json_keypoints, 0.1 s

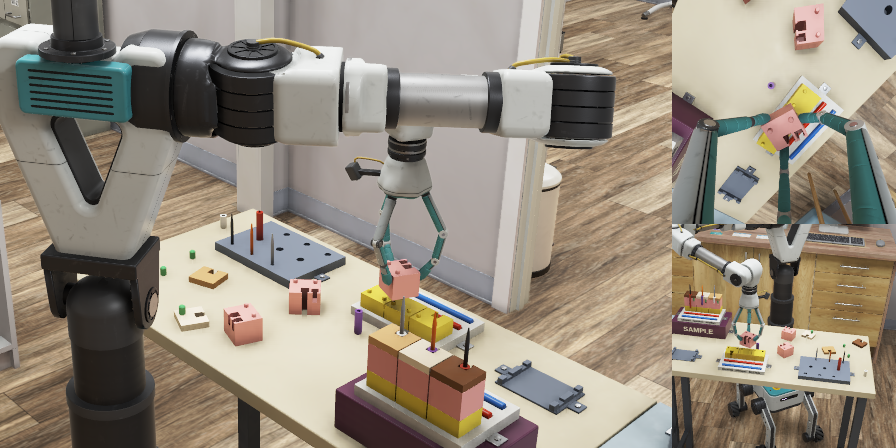R 360 -361 110, 0 0 -100, 89 -45 0, 50, tips 0 -31 199, 27 16 199, -28 17 199. Base. Camera -1150 -524 902, 89 16 -42, 19 -98 3
{"arm": {"points": [360.1, -360.8, 229.7, 328.4, -344.6, 109.8, 391.1, -376.4, 109.6], "thumb": [0.0, -30.5, 198.6], "index": [26.7, 15.7, 199.0], "middle": [-28.4, 16.9, 199.2]}, "base": [0.0, 0.0, 0.000]}

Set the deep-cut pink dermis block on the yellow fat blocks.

{"arm": {"points": [364.1, -373.2, 226.9, 336.6, -370.2, 106.9, 391.6, -377.6, 106.9], "thumb": [0.0, -17.6, 195.4], "index": [12.4, 6.9, 195.1], "middle": [-11.5, 5.2, 194.2]}, "base": [0.0, 0.1, 0.000]}
